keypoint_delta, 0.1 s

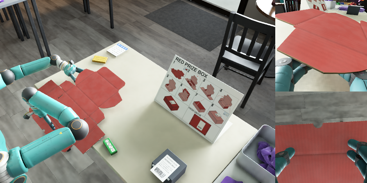R -471 1090 831, 8 99 10, -68 -2 73, 100, tips 0 -59 145, 12 58 147, -12 58 147. L -313 1086 1157, 85 31 -43, -45 1 -89, 13, tips 0 16 145, 12 -14 146, -12 -14 146. Base. Camera 1913, 1 72 70, 100 -2 0

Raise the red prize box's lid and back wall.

R506475500526492539531486531t500500500i500500500m500500500 L500500500498500497502500505t500500500i500500500m500500500 B500500500
